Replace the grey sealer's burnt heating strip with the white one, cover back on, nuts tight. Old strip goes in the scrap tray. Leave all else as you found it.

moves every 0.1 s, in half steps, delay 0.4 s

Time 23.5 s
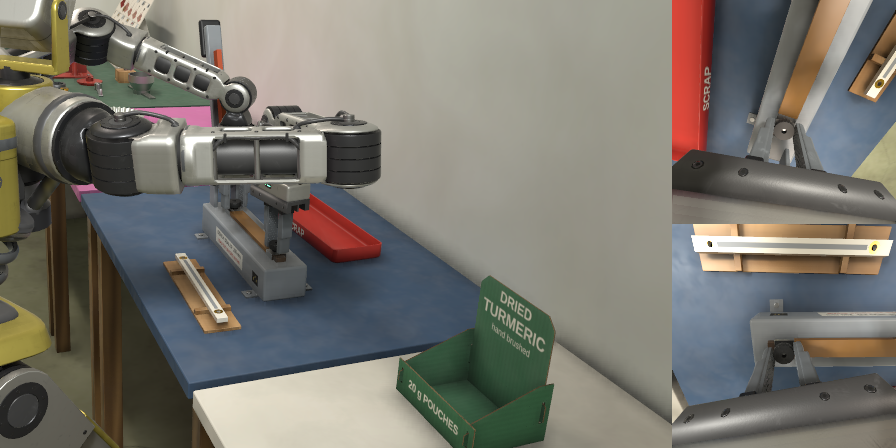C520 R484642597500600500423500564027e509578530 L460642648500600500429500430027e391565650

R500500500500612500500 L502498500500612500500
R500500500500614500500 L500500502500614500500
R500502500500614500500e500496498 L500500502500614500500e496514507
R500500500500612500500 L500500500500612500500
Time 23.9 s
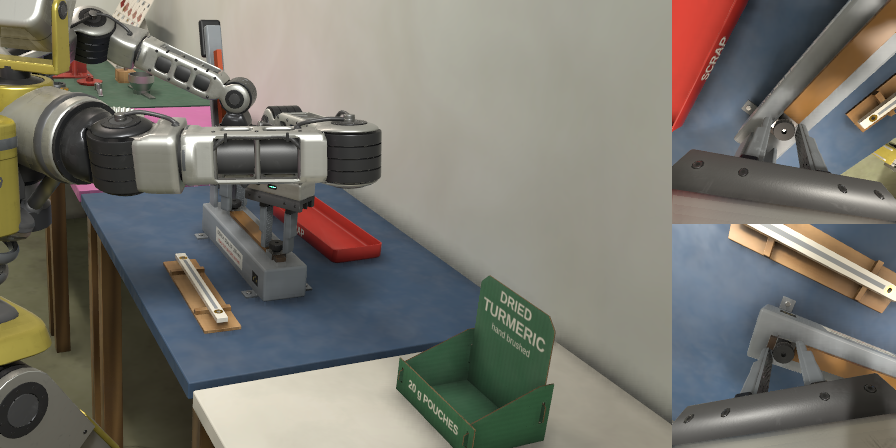C520 R484642597500600500425500566034e509578530 L460642648500600500427500432034e391566650

R500500500500598500490 L500500500500598500490
R500500500500520500500 L500500500500520500500
R500500502502436500500 L500500500500436500500e503488495
R500500502502394500500 L500500500500396500500
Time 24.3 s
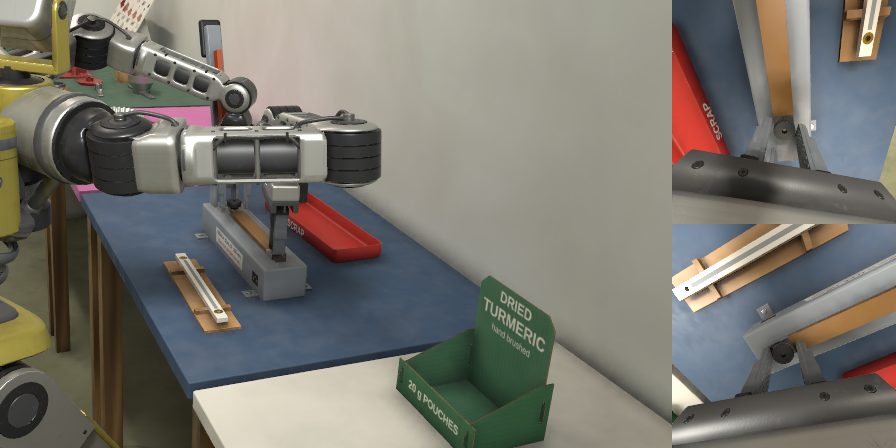C520 R484642597500600500499500600034e509578530 L460642648500600500400500509034e390569652

R500500502500388500500 L500500500500388500500
R500500502500388500500e500496500 L500500500500386500500e506484490
R500500502500386500500 L500500500500386500500
R500500502500386500500 L500500500500386500500
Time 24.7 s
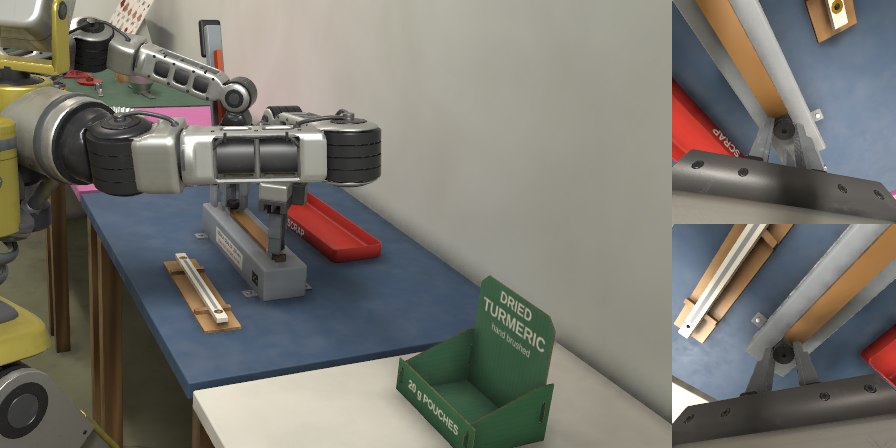C520 R484642597500600500496500600026e509578530 L460642648500600500400500506027e390568652

R500500502500394500500 L500500500500394500500e507480488
R500500502500434500500 L500500500500434500500
R500500502500476500500 L500500500500476500500
hold
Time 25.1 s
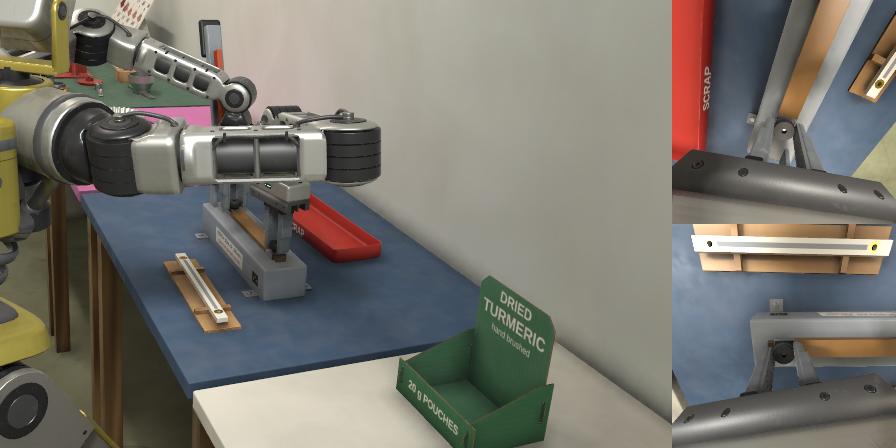C520 R484642597500600500430500572026e509578530 L460642648500600500422500438027e391566650

hold
R500500502502546500507 L500500500500546500510
R500500502502592500500e500494498 L500500500500592500507
R500500500500612502500 L500500500500612500500
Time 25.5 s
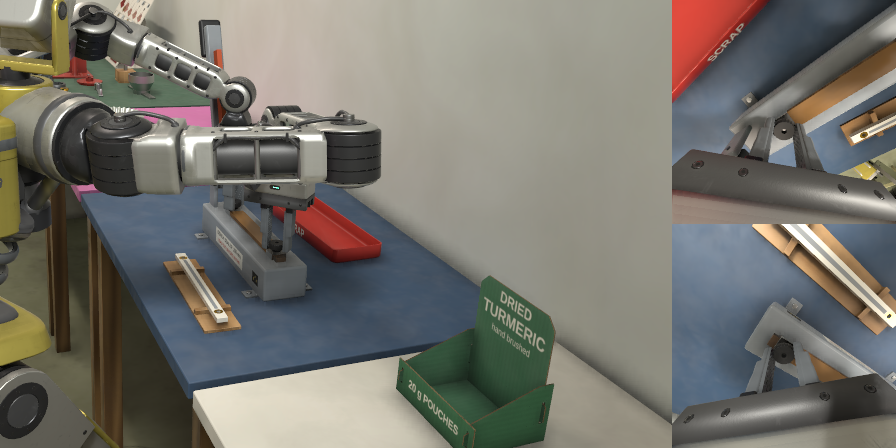C520 R484642597500600499404500529026e509579530 L460642648500600500462500407027e392563649

R500500498500614502500 L502500500500614500500e498514507
R500500498500614500500 L500500502500614500500
R500500500500614500500 L500500502500612500500
R500500500500614500500 L500502500500612500500e498516507
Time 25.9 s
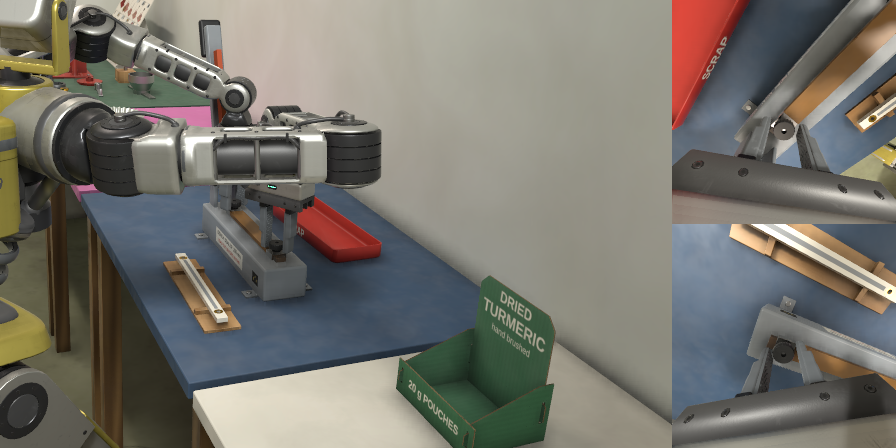C520 R484642597500600500425500566033e509578530 L460642648500600500427500432034e391566650

R500500500500598500490 L500500500500598500490
R500500500500520500500 L500500500500522500500
R500500502500436500500e500496502 L500500500500436500500e503490495
R500500502500394500500 L500500500500394500500
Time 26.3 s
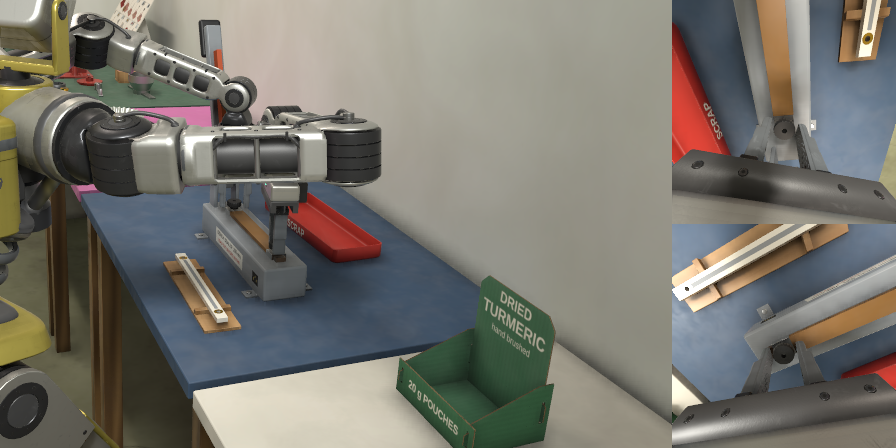C520 R484642597500600500499500600033e509578530 L460642648500600500400500509034e390569652

R500500502500386500500 L500500500500388500500e504482491
R500500502500386500500 L500502500500388500500
R500500502500386500500e500496500 L500502500500388500500
R500500502500386500500 L500502500500386500500
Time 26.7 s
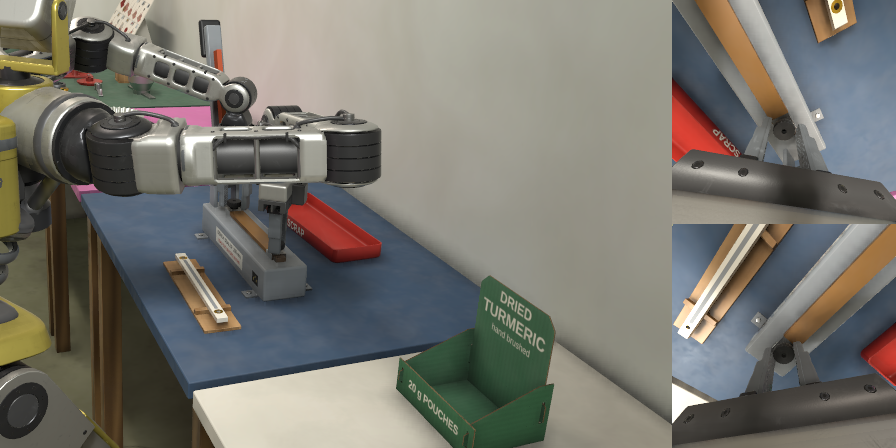C520 R484642597500600500497500600027e509578530 L460642648500600500400500505030e390568652

R500500502500402500510 L500502500500402500510e506484490
R500500500500480500507 L502502500500480500507
R500502500500562500500 L502502500500564500500
R500500500500604500500 L500500500500604500500
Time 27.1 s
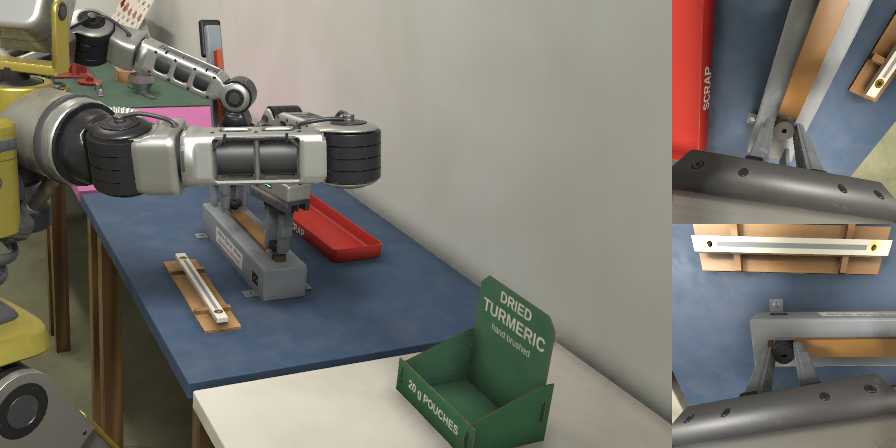C520 R484642597500600500430500572027e509578530 L460642648500600500422500438027e391566650

R500500500500614500500e500496500 L500498502500612500500e496512507
R500500500500614500500 L500500500500612500500
R500500500500612500500 L500500500500614500500
R500500500500612500500 L498500500500614500500e499514506
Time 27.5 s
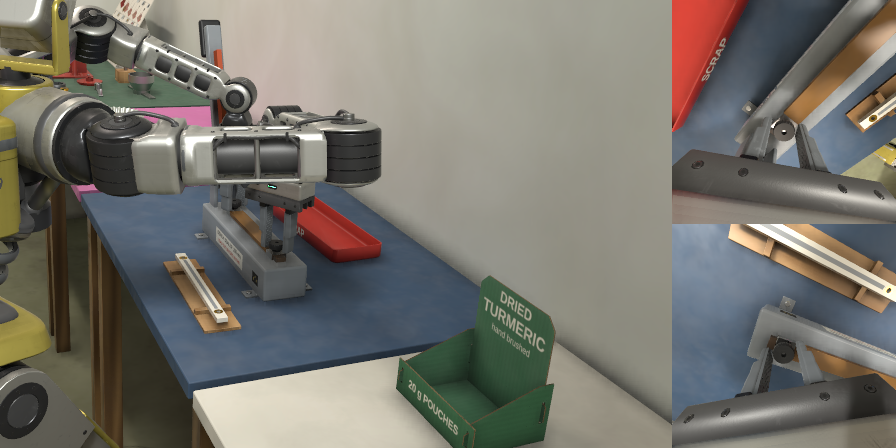C520 R484642597500600500425500566034e509578530 L460642648500600500427500432034e391567651

R500500500500598500490 L500498500500598500490
R500500498500522500500e499494502 L500500500500520500500
R500500500500438500500 L500502500500436500500
R500500502500394500500 L500502500500394500500e504484493
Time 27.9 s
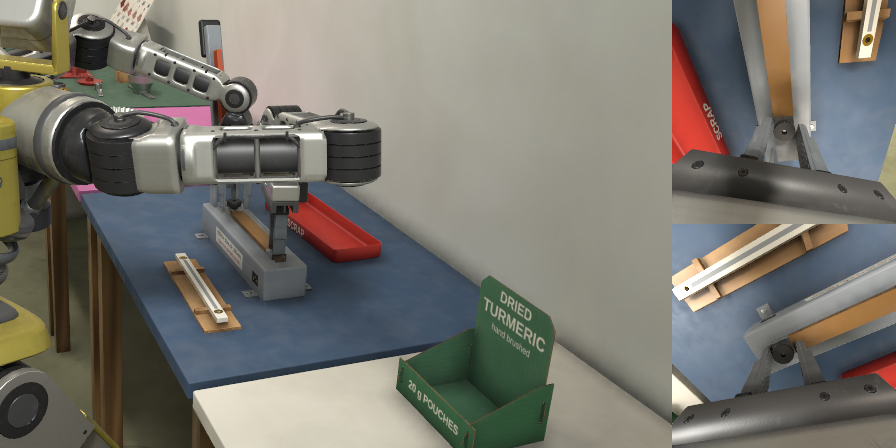C520 R484642597500600500499500600034e509578530 L460642648500600500400500509034e390569652

R500500502500386500500 L500502500500388500500
R500500502500386500500 L500502500500388500500
R500500502500386500500 L500502500500386500500e506484490
R500500500500386500500 L500502500500386500500
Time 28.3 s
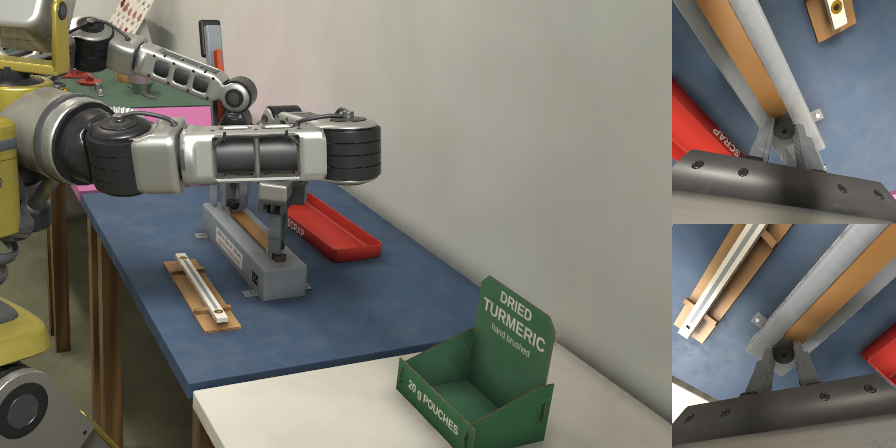C520 R484642597500600500496500600027e509578530 L460642648500600500400500506027e390568652

R500500500500402500507e499496502 L500502500500402500507
R500500500500480500500 L500502500500480500500
R500500500500564500500 L500500500500564500500e499504502
R500500500500606500500 L500498502500604500500
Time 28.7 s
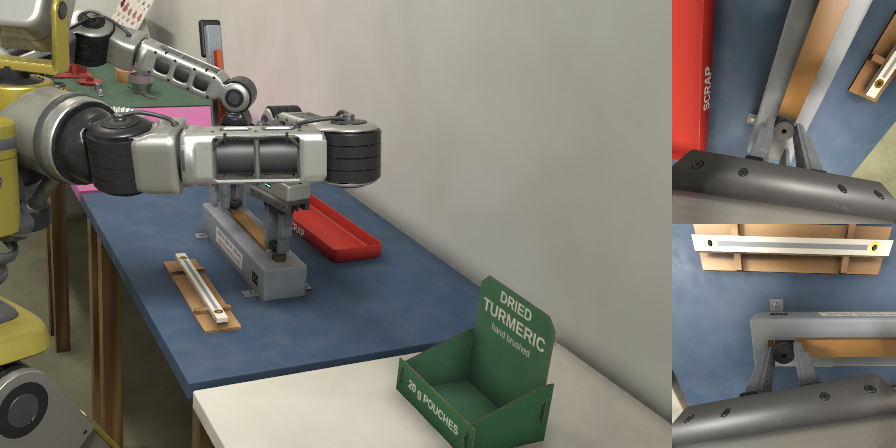C520 R484642597500600500423500564027e509579530 L460642648500600500429500430027e391565650

R500500500500612500500 L502498501500612500500
R500500500500612502500 L500502500500612500500e498518509
R500500500500614502500 L500500500500614500500
R500500500500614500500e500494502 L500500500500614500500e497512505
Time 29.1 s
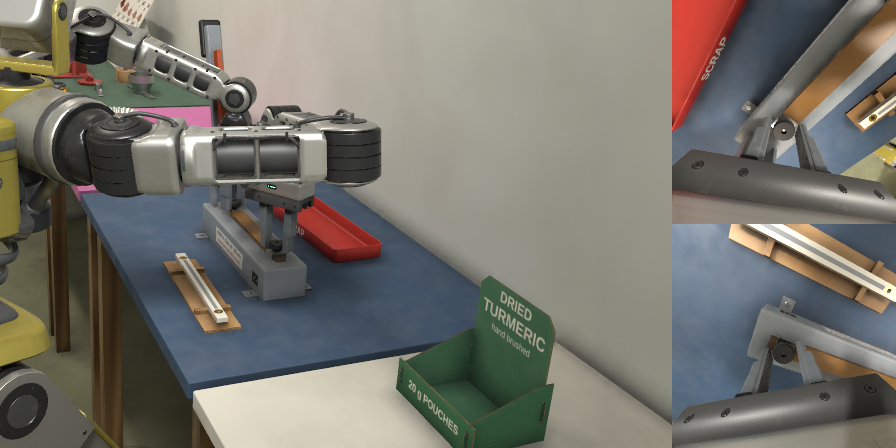C520 R484642597500600500425500566034e509578530 L460642648500600500427500432034e391566650

R500502500500598500490 L500500500500598500490
R500500500500520500500 L500500500500520500500
R500500500500436500500 L500500500500436500500e503494497
R500500500500396500500 L500500500500394500500
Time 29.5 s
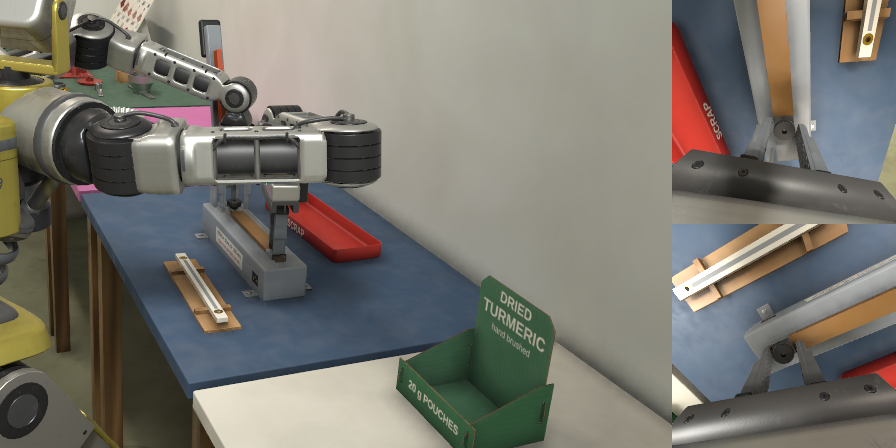C520 R484642597500600500499500600034e509578530 L460642648500600500400500509034e390569652

R500500500500388500500 L500500500500388500500e504480491
R500500500500386500500 L500500500500388500500
R500500502500386500500e500494500 L500500500500386500500
R500500502500388500500 L500500500500386500500
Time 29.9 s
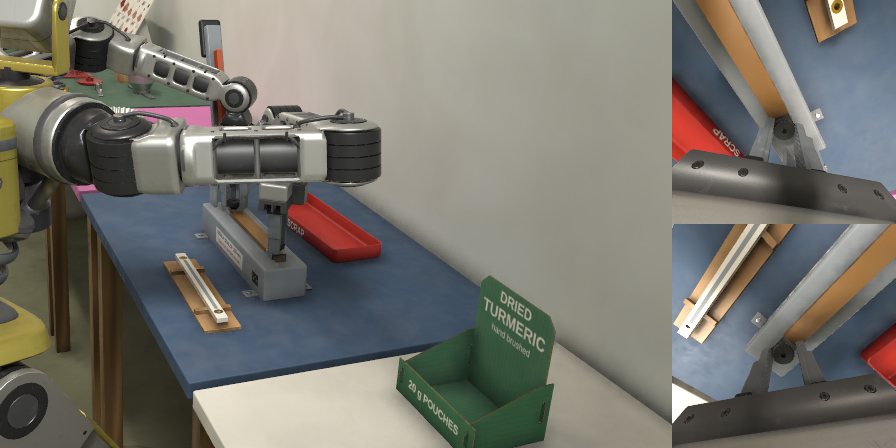C520 R484642597500600500496500600034e509578530 L460642648500600500400500506027e390569652

R500500502500402500507 L502500500500402500507
R500500502500480500500 L502500500500480500500e501496498
R500500500500564500500 L500500500500564500500
R500500498500604500500 L500500500500604500500e498512507
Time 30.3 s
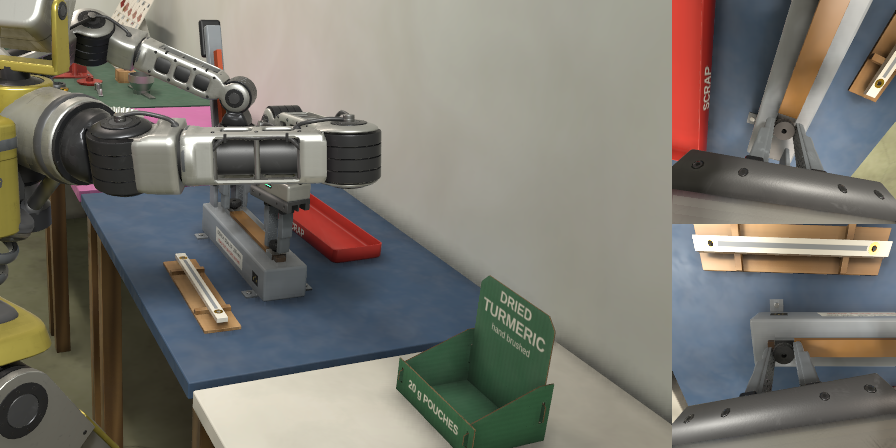C520 R484642597500600500423500564027e509578530 L460642648500600500429500430027e391565650

R500500500500612500500 L500502500500612500500
R500500500500614500500 L500500500500614500500
R500502500500614500500e500496500 L498500500500614500500e496512507
R500500500500612500500 L498500500500612500500
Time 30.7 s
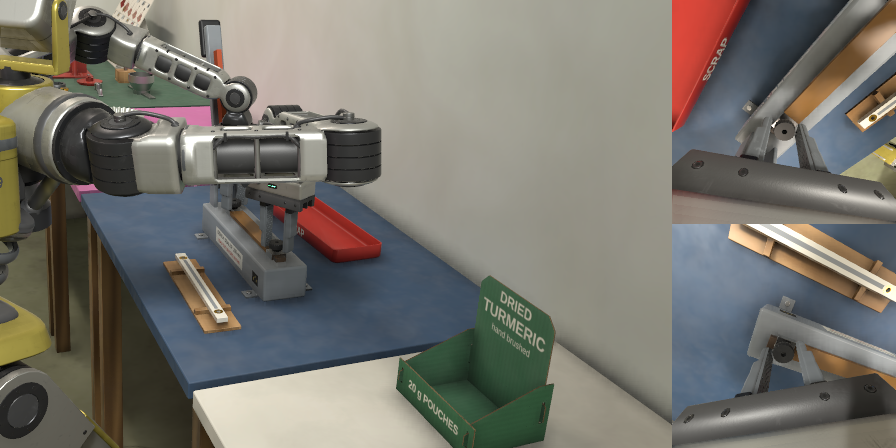C520 R484642597500600500425500566034e509578530 L460642648500600500427500432034e391566650

R500500500500598500490 L500498500500598500490
R500500500500520500500 L500500500500520500500e502502500
R500500500500436500500e500500500 L500500502500436500500
R500500502502394500500 L500500502500396500500
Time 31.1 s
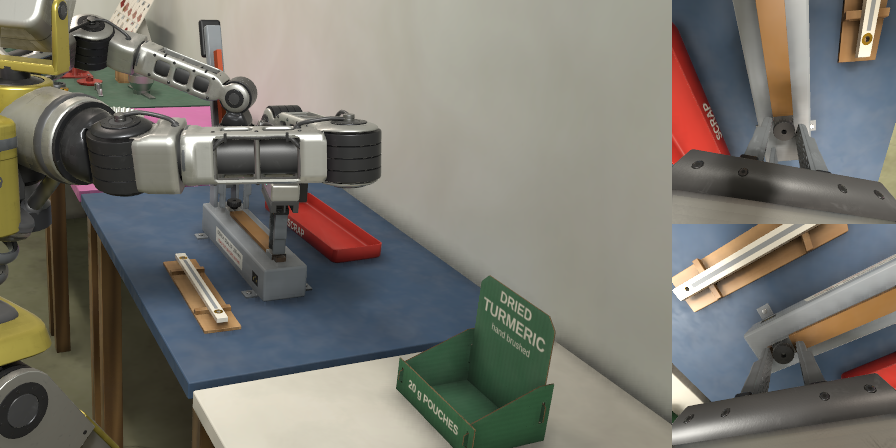C520 R484642597500600500499500600034e509578530 L460642648500600500400500509034e390569652

R500500502502388500500 L500500502500388500500
R500500502500388500500e500498500 L500500502500386500500e506482490
R500500502500386500500 L500500500500386500500
R500500502500386500500 L500500502500386500500
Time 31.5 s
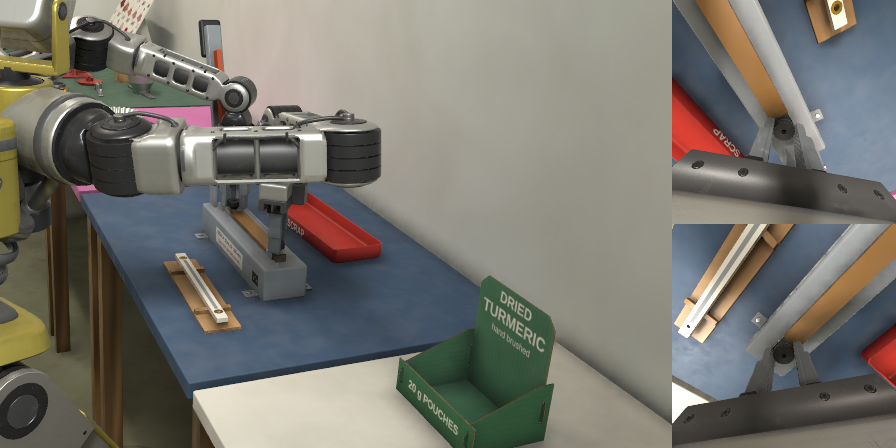C520 R484642597500600500496500600027e509578530 L460642648500600500400500506027e390569652

R500500502500394500500 L500500502500394502500e506488490
R500500502500434500500 L500500502500434502500
R500500502500476500500 L500500500500476500500
hold
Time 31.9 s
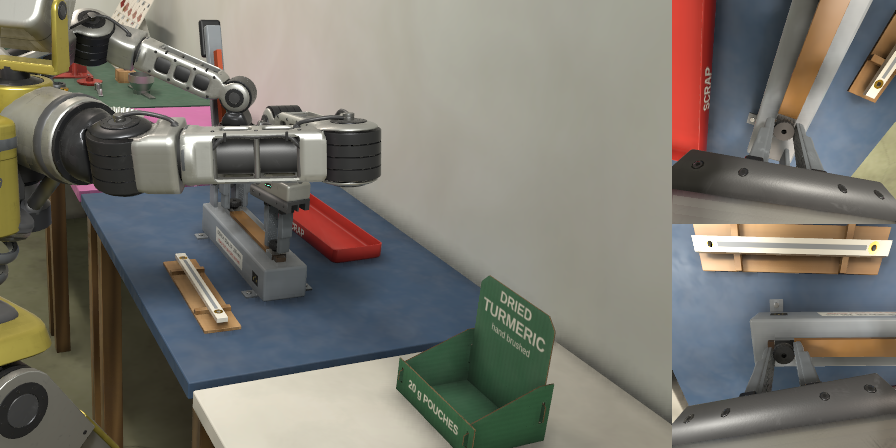C520 R484642597500600500423500564027e509578530 L460642648501600500429500430027e391565650

hold
R500500502500546500510 L500500502500546500510
R500500502500592500507e500494500 L500500502500592500507e497508505
R500500500500612500500 L500502500500612500500
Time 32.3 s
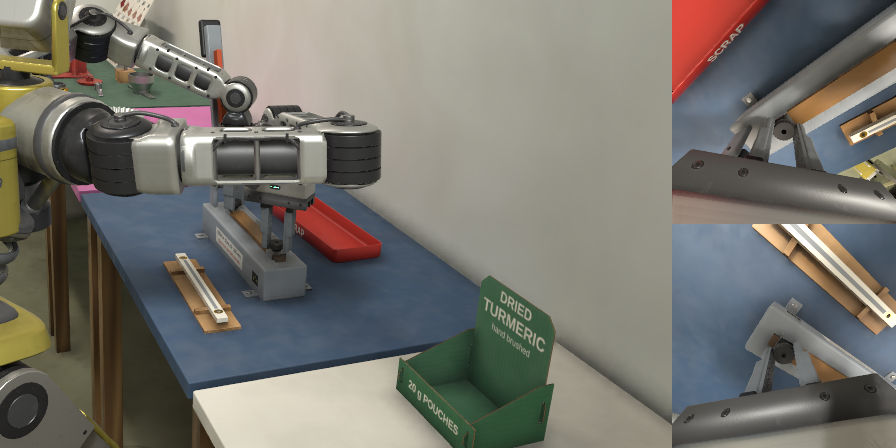C520 R484642597500600500404500529027e509579530 L460642648500600500462500408027e391564649

R500500498500614500500 L500500498500614500500
R500502498500614500500 L500500498500614500500
R500500500500614500500e500494500 L500500500500612500500e497510505
R500500500500612500500 L500502500500612500500
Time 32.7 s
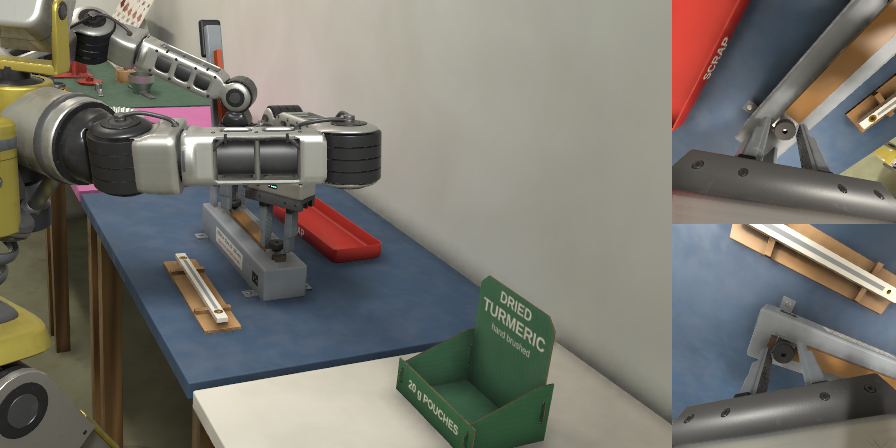C520 R484642597500600500425500566034e509578530 L460642648500600500427500432034e391566650

R500500500500598500490 L500500500500598500490
R500500500500520500500 L500500500500520500500
R500500500500436500500 L500500500500436500500e503490495
R500498502500396500500 L500500500500396500500
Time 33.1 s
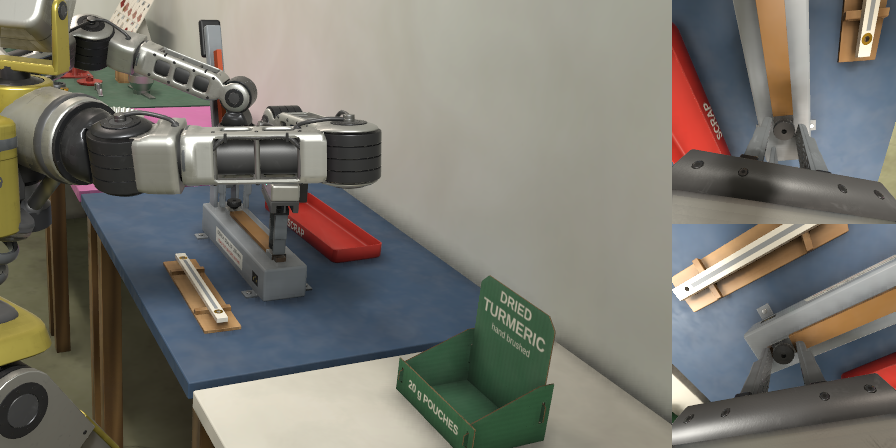C520 R484642597500600500499500600034e509578530 L460642648500600500400500509034e390569652

R500498502500388500500e500496500 L500500500500388500500e504484493
R500498502500386500500 L500500500500386500500
R500500502502386500500 L500500500500386500500e504482491
R500500502500386500500 L500500500500386500500
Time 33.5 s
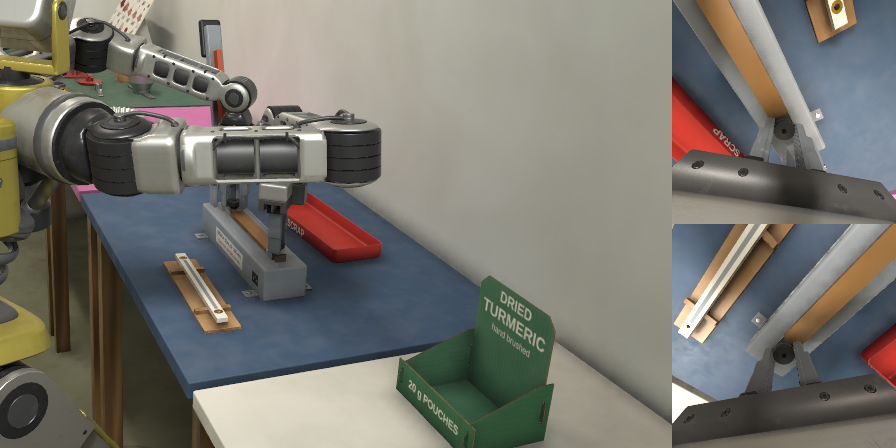C520 R484642597500600500496500600027e509578530 L460642648500600500400500506027e390569652

R500500502500402500507 L500500500500402500507
R500500502500480500500e500494500 L500500500500480500500
R500500502500564500500 L500500500500564500500
R500498500500604500500 L500500500500604500500e498514507
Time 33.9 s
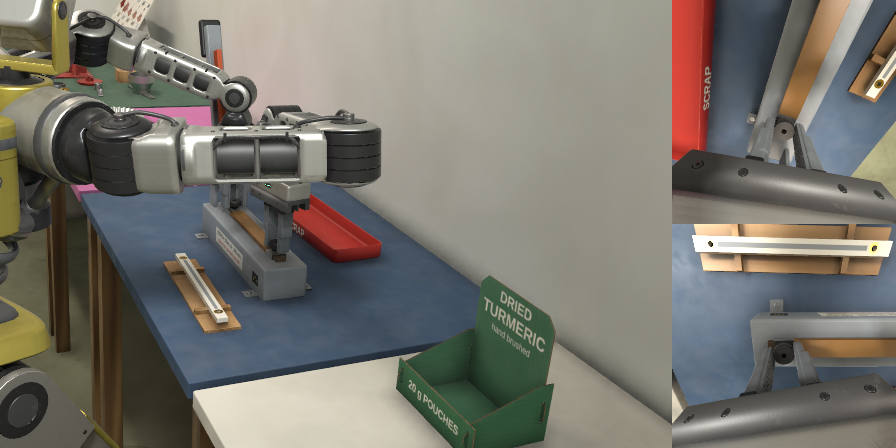C520 R484642597500600500423500564027e509579530 L460642648500600500429500430027e391565650

R500500498500612500500 L500500502500612500500
R500500498500614500500 L500500500500614500500e498514507
R500500500500614500500 L500500500500614500500
R500500500500612500500e500494500 L500500500500614500500e499510504
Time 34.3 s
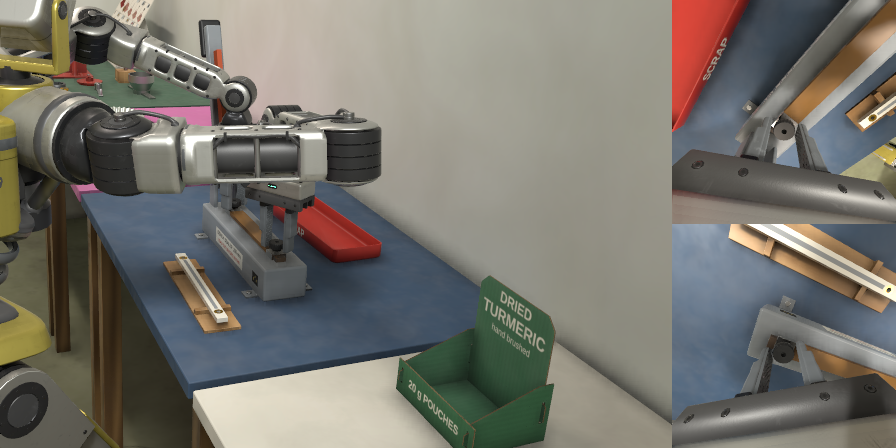C520 R484642597500600500425500566034e509578530 L460642648500600500427500432034e391567651

R500500500500598500490 L500500500500598500490
R500500500500520500500 L500500500500520500500
R500500502502436500500 L500502500500436500500e503492495
R500500502502396500500 L500500500500394500500
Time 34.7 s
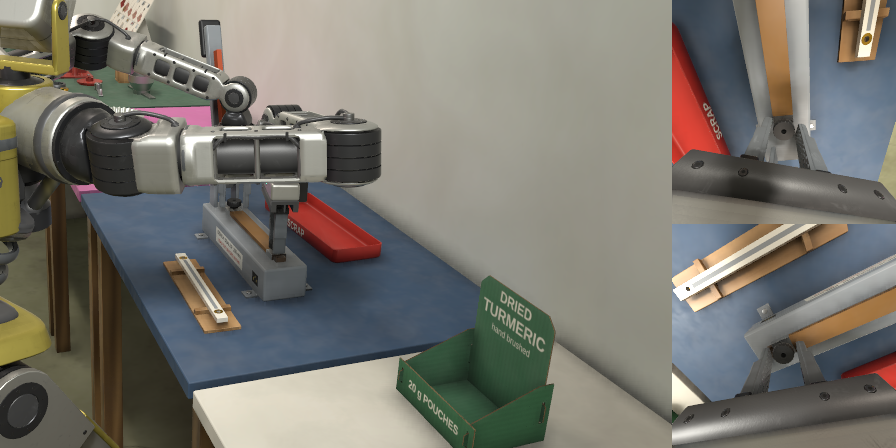C520 R484642597500600500499500600034e509578530 L460642648500600500400500509034e390569652

R500500502500388500500e500496500 L500500500500388500500
R500500502500386500500 L500502500500386500500
R500500500500386500500 L500502500500386500500e506482490
R500500500500386500500 L500502500500386500500
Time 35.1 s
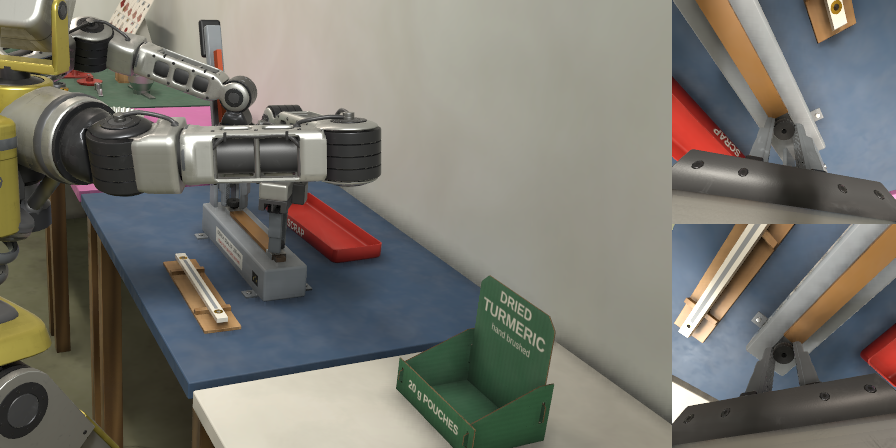C520 R484642597500600500496500600026e509578530 L460642648500600500400500506027e390569652

R500500500500402500507 L500502500500402500510
R500500500500480500500 L500502500500480500507
R500500500500564500500 L500500500500564500500e499504502
R500500500500604500500 L500498500500606500500
